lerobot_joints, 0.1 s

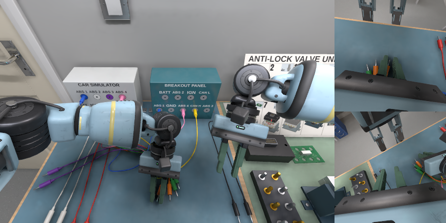R joints 112 41 -91 106 -53 93 -98, 361 -143 146, -63 21 -75, 31 95 0, 23. L joints 106 11 -104 88 -62 90 -116, 335 29 22, -65 11 -75, 17 98 0, 14. Torso joints 407. Base. Head 0 46. Camera 194 0 514, 70 0 -72, 0 -100 0
{"right_j1.pos": 112.4, "right_j2.pos": 41.3, "right_j3.pos": -91.1, "right_j4.pos": 105.5, "right_j5.pos": -52.8, "right_j6.pos": 92.9, "right_j7.pos": -97.5, "right_grip.pos": 21, "left_j1.pos": 105.9, "left_j2.pos": 11.2, "left_j3.pos": -104.3, "left_j4.pos": 87.9, "left_j5.pos": -61.9, "left_j6.pos": 90.4, "left_j7.pos": -116.2, "left_grip.pos": 13, "t1.pos": 407.3, "forward.pos": 0.0, "left.pos": 0.0, "turn_left.pos": 0.0, "pan.pos": 0.0, "tilt.pos": 45.8}

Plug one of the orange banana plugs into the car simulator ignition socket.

{"right_j1.pos": 112.4, "right_j2.pos": 41.3, "right_j3.pos": -91.1, "right_j4.pos": 105.5, "right_j5.pos": -52.8, "right_j6.pos": 92.9, "right_j7.pos": -97.6, "right_grip.pos": 21, "left_j1.pos": 107.2, "left_j2.pos": 11.1, "left_j3.pos": -103.1, "left_j4.pos": 87.2, "left_j5.pos": -60.7, "left_j6.pos": 92.2, "left_j7.pos": -116.2, "left_grip.pos": 13, "t1.pos": 407.4, "forward.pos": -0.1, "left.pos": 0.1, "turn_left.pos": 0.0, "pan.pos": 0.0, "tilt.pos": 45.8}
